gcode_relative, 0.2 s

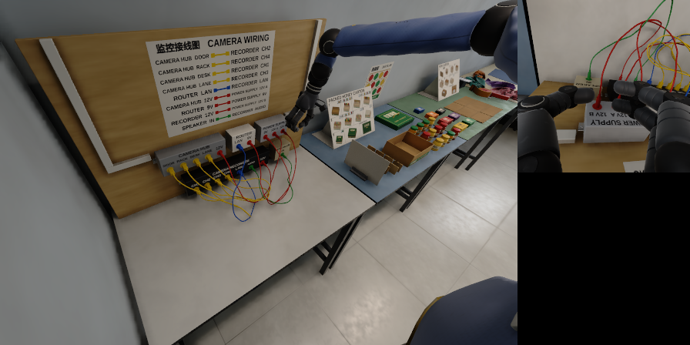R 808 -582 275, 13 14 -98, 1 99 14, 26, tips 0 -25 158, 15 24 160, -15 24 160. Base. Camera 288 185 822, 51 -53 -68, -68 -73 6

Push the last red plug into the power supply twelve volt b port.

G91 G1 X-43.1 Y9.8 Z15.8 A-3.6 B-0.2 C-0.6 S25.8
